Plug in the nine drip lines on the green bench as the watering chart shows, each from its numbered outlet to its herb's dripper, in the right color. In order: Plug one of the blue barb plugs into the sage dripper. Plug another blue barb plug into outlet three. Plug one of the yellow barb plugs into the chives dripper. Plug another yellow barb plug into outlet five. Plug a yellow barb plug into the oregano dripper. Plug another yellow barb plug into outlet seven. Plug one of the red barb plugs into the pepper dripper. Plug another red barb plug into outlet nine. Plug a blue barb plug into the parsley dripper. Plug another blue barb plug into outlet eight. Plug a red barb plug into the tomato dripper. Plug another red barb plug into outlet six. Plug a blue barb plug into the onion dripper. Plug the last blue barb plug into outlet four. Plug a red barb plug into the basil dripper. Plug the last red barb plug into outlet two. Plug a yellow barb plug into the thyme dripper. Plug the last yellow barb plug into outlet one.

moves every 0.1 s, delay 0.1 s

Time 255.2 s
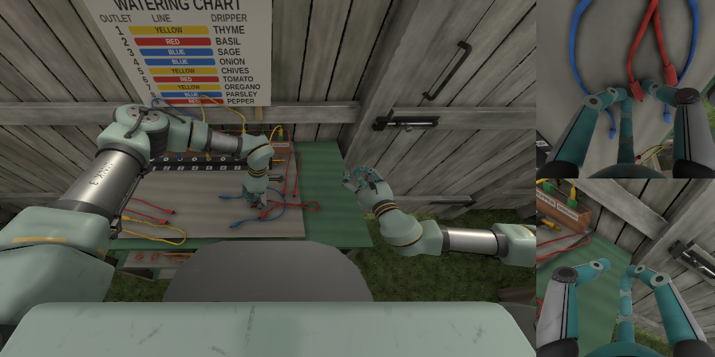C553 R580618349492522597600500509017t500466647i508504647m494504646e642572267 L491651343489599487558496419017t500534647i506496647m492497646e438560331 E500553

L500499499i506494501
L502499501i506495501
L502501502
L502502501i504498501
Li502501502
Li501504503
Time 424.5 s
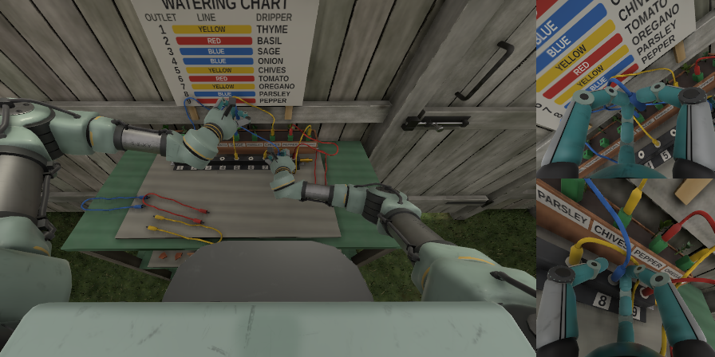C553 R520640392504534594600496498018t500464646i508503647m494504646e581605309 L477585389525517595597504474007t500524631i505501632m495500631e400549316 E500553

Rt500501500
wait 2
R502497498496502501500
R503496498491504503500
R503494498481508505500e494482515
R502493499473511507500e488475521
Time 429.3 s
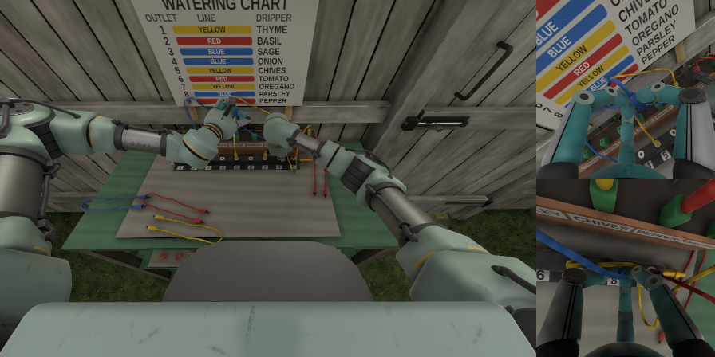C553 R520640392514590542594501466004t500480644i506502649m496502648e566589322 L477585389525517595597504474007t500524631i505501632m495500631e400549317 E500553

R500516497
hold
R500515498
R501511500t500530481
hold
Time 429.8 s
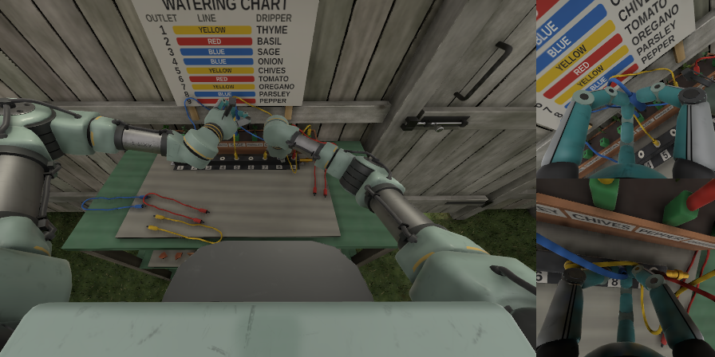C553 R520641393514589542594501466003t500481643i507502649m498503648e565590322 L477585390525517595597504474007t500524631i505501632m495500631e400549317 E500553

R502511499
R502511498
R502510498
R501508498
R501505498
R501502498
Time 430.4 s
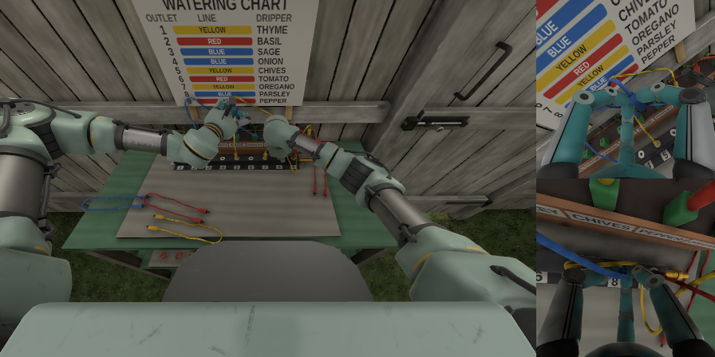C553 R520641393514590542594501467003t500481643i507502649m498503648e565590322 L477585390525517595597504474007t500524631i505501632m495500631e400549317 E500553

R501501498
hold
hold
hold
R501498498
R501494498
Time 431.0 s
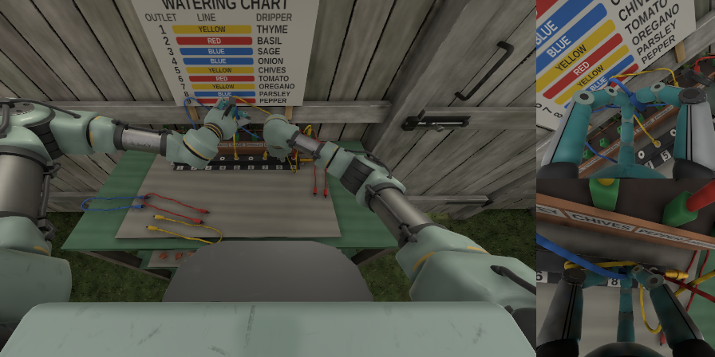C553 R520641392514590542594500466003t500481643i507502649m497502648e566589322 L477585389525517595597504474007t500524631i505501632m495500631e400549317 E500553

hold
R501494498
hold
hold
hold
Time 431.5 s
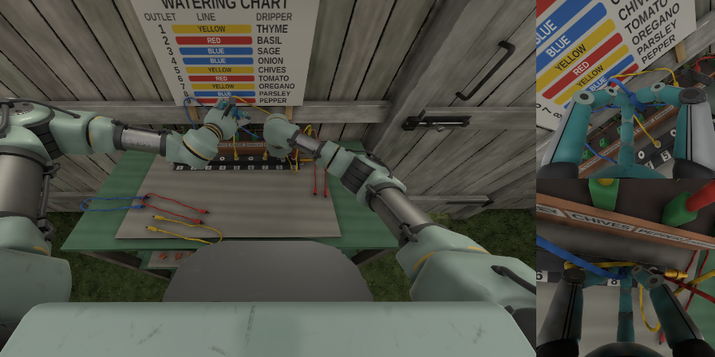C553 R520641391514590541594500467004t500481644i506502649m497502648e566589321 L477585389525517595597504474007t500524631i505501632m495500631e400549316 E500553

Rt500497498i480490484m517490485
Rt500480499i502502498m497502498
Rt500482498i501503498
Rt500481498m499503499
Rt500497502
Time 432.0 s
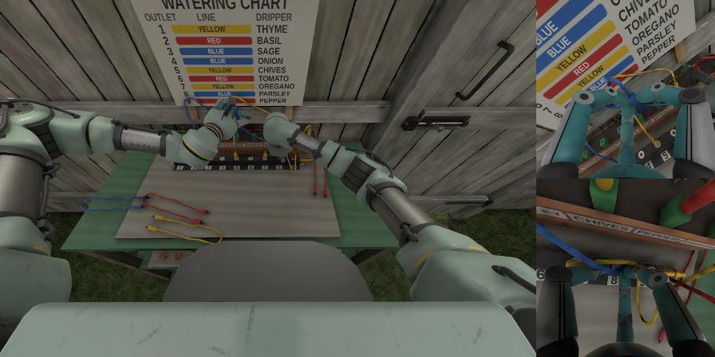C553 R520639392514590541594501467018t500464642i508502647m494503646e566589322 L477585389525517595597504474007t500524631i505501632m495500631e399549316 E500553

Rt500504503
Rt500507504
hold
hold
hold
